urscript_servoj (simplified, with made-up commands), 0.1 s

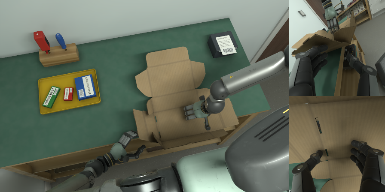R joints 82 25 -125 113 -50 -34 82, 418 -99 843, 24 6 -97, 1 100 6, 75, tips 0 -48 145, 23 46 147, 0 45 147, -23 45 147. L joints 13 69 -83 98 18 41 85, 332 201 868, 36 -91 -21, -75 -15 -65, 50, tips 0 35 145, 23 -32 146, 0 -33 146, -23 -33 147. Torso joints 846. Base. Camera 48 245 2004, 40 -9 -91, -22 -98 0
right: servoj([1.4317, 0.4430, -2.1816, 1.9772, -0.8782, -0.5968, 1.4281])
right: rq_move(104)
right: set_thumb([0.000, -0.048, 0.145])
right: set_index([0.023, 0.046, 0.147])
right: set_middle([0.000, 0.045, 0.147])
right: set_ring([-0.023, 0.045, 0.147])
left: servoj([0.2265, 1.2118, -1.4494, 1.7040, 0.3203, 0.7240, 1.4788])
left: rq_move(154)
left: set_thumb([0.000, 0.035, 0.145])
left: set_index([0.023, -0.032, 0.146])
left: set_middle([0.000, -0.033, 0.146])
left: set_ring([-0.023, -0.033, 0.147])
set_torso([0.846])
set_base([0.000, 0.000, 0.0000])

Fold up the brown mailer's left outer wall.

right: servoj([1.4191, 0.4466, -2.1892, 1.9670, -0.8519, -0.6045, 1.4063])
right: rq_move(109)
right: set_thumb([0.000, -0.045, 0.146])
right: set_index([0.023, 0.043, 0.148])
left: servoj([0.3100, 1.2491, -1.4749, 1.7582, 0.2197, 0.6718, 1.3252])
left: rq_move(156)
left: set_index([0.023, -0.033, 0.147])
left: set_middle([0.000, -0.032, 0.147])
left: set_ring([-0.023, -0.033, 0.146])
set_base([0.000, 0.000, 0.0001])
